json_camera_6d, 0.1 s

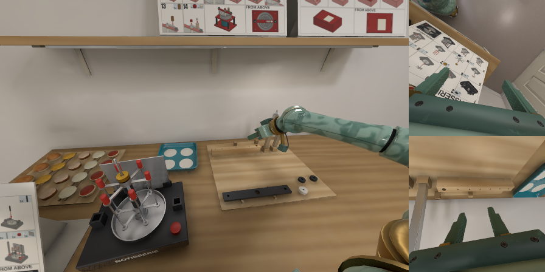R 238 0 643, -32 27 91, -89 26 -39, 45. L -712 147 124, 0 83 55, -91 23 -36, 110. Base. Head -25 34. Camera 1437, 0 -83 -55
{"right": {"position": [0.238, 0.000, 0.643], "rotation": [0.338, 0.929, -0.153, -0.885, 0.259, -0.387], "gripper": 0.045}, "left": {"position": [-0.712, 0.147, 0.124], "rotation": [0.425, 0.499, -0.755, -0.905, 0.232, -0.357], "gripper": 0.110}, "base": [0.000, 0.000, 0.000], "head": [-0.431, 0.585]}

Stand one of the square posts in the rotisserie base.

{"right": {"position": [0.283, 0.012, 0.669], "rotation": [0.225, 0.968, -0.114, -0.941, 0.185, -0.283], "gripper": 0.045}, "left": {"position": [-0.712, 0.147, 0.124], "rotation": [0.425, 0.499, -0.755, -0.905, 0.231, -0.357], "gripper": 0.110}, "base": [0.000, 0.000, 0.000], "head": [-0.432, 0.586]}
